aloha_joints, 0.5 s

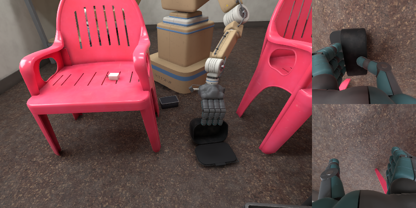R joints 50 15 69 14 -99 -81, 661 -242 322, 0 0 -100, 0 100 0, 156, tips 0 -96 181, 43 93 184, 14 93 184, -14 93 184, -43 93 184. L joints 11 38 66 35 -49 45, 439 573 138, 22 14 -97, -56 -79 -24, 42, tips 0 -9 169, 43 -76 181, 14 -76 181, -14 -76 181, -43 -76 181. Torso joints 113. Camera 1091 953 743, -50 -63 -59, -76 65 -4
[0.190, 0.657, 1.160, 0.605, -0.858, 0.792, 0.27, 0.000, -0.009, 0.169, 0.043, -0.076, 0.181, 0.014, -0.076, 0.181, -0.014, -0.076, 0.181, -0.043, -0.076, 0.181, 0.879, 0.260, 1.198, 0.249, -1.724, -1.412, 1.00, 0.000, -0.096, 0.181, 0.043, 0.093, 0.184, 0.014, 0.093, 0.184, -0.014, 0.093, 0.184, -0.043, 0.093, 0.184, 0.113]

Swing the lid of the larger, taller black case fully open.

[-0.028, 0.454, 1.295, 0.042, -0.441, 1.145, 0.40, 0.000, 0.014, 0.181, 0.043, -0.075, 0.181, 0.014, -0.075, 0.181, -0.014, -0.075, 0.181, -0.043, -0.075, 0.181, 0.881, 0.259, 1.195, 0.247, -1.722, -1.412, 1.00, 0.000, -0.096, 0.181, 0.043, 0.093, 0.184, 0.014, 0.093, 0.184, -0.014, 0.093, 0.184, -0.043, 0.093, 0.184, 0.113]
